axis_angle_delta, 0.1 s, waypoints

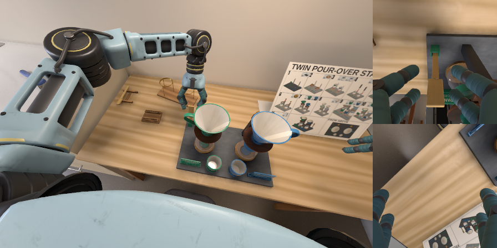R 301 -441 1021, 0 0 -100, 63 78 0, 112, tips 19 -66 131, 19 66 132, -19 66 132, -19 -66 131. L 473 63 931, -33 -1 -94, 3 -100 0, 40, tips 18 28 131, 19 -28 131, -19 -28 132, -19 28 132. Base. Head 12 57. Camera 121 12 1341, 53 11 -84, 20 -98 0

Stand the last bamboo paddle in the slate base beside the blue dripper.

right position: 0.0 0.0 0.0; rotation: -0.58 0.13 -0.81 0.7; gripper: 11.1; index: 0.0 -0.1 0.0; middle: 0.0 -0.1 0.0; ring: 0.0 0.0 0.0
left position: 0.0 0.0 1.3; rotation: -0.56 -0.68 0.47 0.2; index: 0.0 0.0 0.0; middle: 0.0 0.0 0.0; ring: 0.0 0.1 0.0
base: 0.0 0.0 0.1
head: 0.1 -0.2
